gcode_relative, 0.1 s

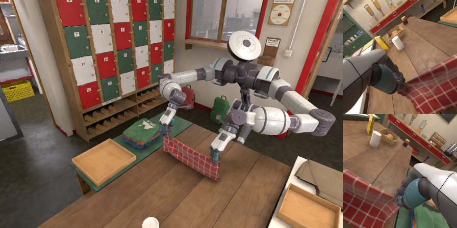R 849 -115 172, 6 0 -100, 100 3 6, 0, tips 21 45 154, 30 60 154, 6 60 154. L 837 234 174, 6 0 -100, -100 -4 -6, 0, tips 21 -48 154, 30 -65 156, 6 -60 154. Base. Camera 1568 564 902, -64 -57 -51, -67 74 2

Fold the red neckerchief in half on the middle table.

T1 G91 G1 X11.0 Y0.0 Z-8.0 A-0.1 B0.2 C0.0 S0.0
T2 G91 G1 X10.9 Y0.6 Z-7.6 A0.0 B0.2 C0.0 S0.0
